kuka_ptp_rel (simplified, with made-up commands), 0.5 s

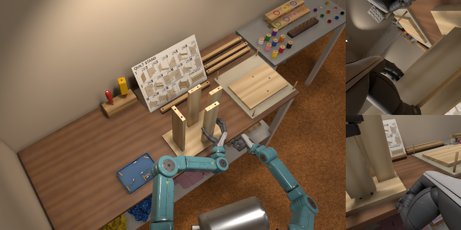R joints 49 30 -43 82 -119 38 -134, 632 -100 862, 5 76 -64, 100 -7 0, 0, tips 21 44 80, 17 47 124, 6 43 75. L joints 101 5 -117 88 -2 -81 26, 662 22 1020, 82 57 2, -57 82 1, 65, tips 15 -6 125, 20 -86 126, 4 -86 125. Torso joints 265. Base. Camera -90 180 2397, 51 2 -86, 0 -100 -2

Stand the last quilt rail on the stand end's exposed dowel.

R: PTP_REL {A1 0.04, A2 -0.03, A3 -0.01, A4 -0.07, A5 0.05, A6 0.00, A7 -0.05}
L: PTP_REL {A1 -0.27, A2 -0.08, A3 -0.03, A4 -0.24, A5 -0.20, A6 0.04, A7 0.06}
L: GRIP(49.4)
L: SET_thumb({thumb_x 0.5, thumb_y 7.4, thumb_z 0.7})
L: SET_index({index_x -0.9, index_y -4.0, index_z 1.1})
L: SET_middle({middle_x 0.3, middle_y -3.0, middle_z 0.0})
